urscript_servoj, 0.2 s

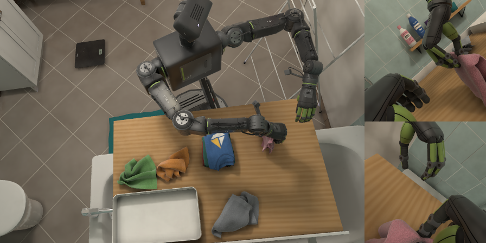R joints 94 -5 -85 58 96 -59 -8, 528 185 981, 1 0 -100, 34 94 0, 4, tips 15 32 124, 21 51 126, 8 52 126, -13 48 122, -28 49 109. L joints 43 84 -39 107 112 -36 -29, 498 330 984, 34 -27 -90, -72 54 -44, 45, tips 15 -17 124, 21 -77 125, 4 -77 125, -12 -77 122, -27 -79 110. Torso joints 360. Base. Camera 805 -252 2248, -38 6 -92, 41 90 -11
servoj([1.6453, -0.0846, -1.4771, 1.0106, 1.6679, -1.0348, -0.1395]) # right
rq_move(245) # right
set_thumb([0.015, 0.032, 0.124]) # right
set_index([0.021, 0.051, 0.126]) # right
set_middle([0.008, 0.052, 0.126]) # right
set_ring([-0.013, 0.048, 0.122]) # right
set_little([-0.028, 0.049, 0.109]) # right
servoj([0.7491, 1.4599, -0.6891, 1.8631, 1.9627, -0.6251, -0.5065]) # left
rq_move(134) # left
set_thumb([0.015, -0.017, 0.124]) # left
set_index([0.021, -0.077, 0.125]) # left
set_middle([0.004, -0.077, 0.125]) # left
set_ring([-0.012, -0.077, 0.122]) # left
set_little([-0.027, -0.079, 0.110]) # left
set_torso([0.360])
set_base([0.000, 0.000, 0.0000])

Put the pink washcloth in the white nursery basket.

servoj([1.6717, -0.0962, -1.4502, 0.9814, 1.6838, -1.0711, -0.1533]) # right
rq_move(254) # right
set_thumb([0.020, 0.072, 0.104]) # right
set_index([0.018, 0.026, 0.114]) # right
set_middle([0.005, 0.039, 0.120]) # right
set_ring([-0.013, 0.047, 0.122]) # right
set_little([-0.027, 0.049, 0.109]) # right
rq_move(135) # left
set_index([0.021, -0.078, 0.126]) # left
set_middle([0.004, -0.077, 0.124]) # left
set_ring([-0.013, -0.078, 0.121]) # left
set_base([0.000, 0.000, -0.0001])
